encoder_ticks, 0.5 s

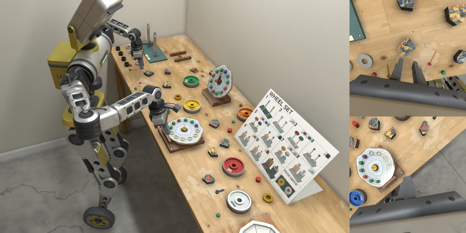R joints 108 63 -108 121 -98 75 58, 435 -251 173, 30 0 -96, 1 -100 0, 0. L joints 92 126 -112 142 -111 70 24, 197 408 72, 16 1 -99, 8 -100 0, 25. Torso joints 462. Base. Camera 541 -1175 1088, -6 74 -66, 99 10 2
3281,2763,819,3420,931,2901,2713,0,3091,3479,769,3663,781,2840,2317,25,462,0,0,2048

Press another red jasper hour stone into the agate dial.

3281,2763,818,3419,930,2901,2713,0,2948,3665,823,3531,930,2719,1948,25,462,0,0,2048
